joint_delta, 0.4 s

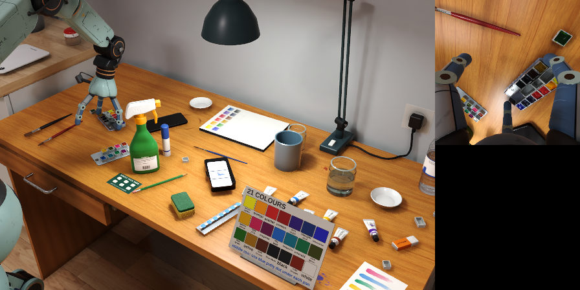R joints -9 55 76 7 58 19, 501 115 779, -29 9 -95, 92 -24 -30, 133, tips 0 -75 147, 64 37 147, -64 37 147. Torso joints 271. Base. Camera -443 -1009 1615, 68 47 -56, 56 -83 -1

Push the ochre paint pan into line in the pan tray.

R501502498500500499491t500505500i496498500m504498500 B500500500
